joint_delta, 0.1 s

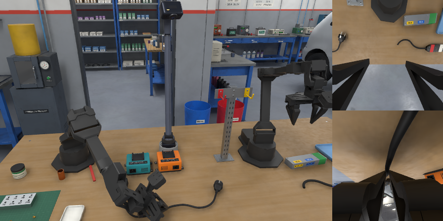R joints 36 44 72 56 69 -106, 407 -28 37, -38 68 -63, -88 -47 2, 5. L joints 2 -19 91 -3 108 4, 301 472 321, 0 5 -100, -5 100 5, 66. Camera 1010 -51 695, -91 3 -41, 4 100 0

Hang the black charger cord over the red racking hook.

R501443537536501510495
